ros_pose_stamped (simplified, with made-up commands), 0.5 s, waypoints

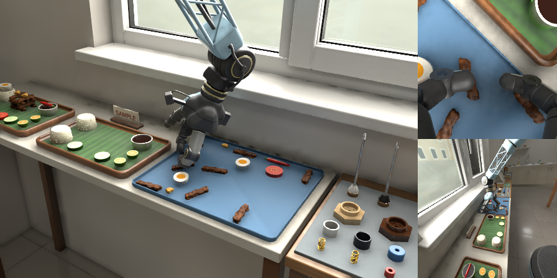R 719 -225 824, -18 38 -91, 82 57 7, 29, tips 0 -27 159, 30 125 157, 0 25 160, -30 122 159. Camera -68 -688 1336, 80 39 -45, 45 -89 2
pose: {position: {x: 0.7191, y: -0.2247, z: 0.8241}, orientation: {x: -0.446, y: -0.868, z: -0.130, w: 0.173}}
gripper: {position: 0.0289}
thumb: {thumb_x: 0.0000, thumb_y: -0.0273, thumb_z: 0.1586}
index: {index_x: 0.0303, index_y: 0.1250, index_z: 0.1565}
middle: {middle_x: 0.0000, middle_y: 0.0249, middle_z: 0.1601}
ring: {ring_x: -0.0303, ring_y: 0.1223, ring_z: 0.1591}

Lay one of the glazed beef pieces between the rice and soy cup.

pose: {position: {x: 0.7096, y: -0.2452, z: 0.8319}, orientation: {x: -0.330, y: -0.916, z: -0.152, w: 0.171}}
gripper: {position: 0.0292}
thumb: {thumb_x: 0.0000, thumb_y: -0.0275, thumb_z: 0.1578}
index: {index_x: 0.0303, index_y: 0.1243, index_z: 0.1564}
middle: {middle_x: 0.0000, middle_y: 0.0250, middle_z: 0.1600}
ring: {ring_x: -0.0303, ring_y: 0.1253, ring_z: 0.1563}
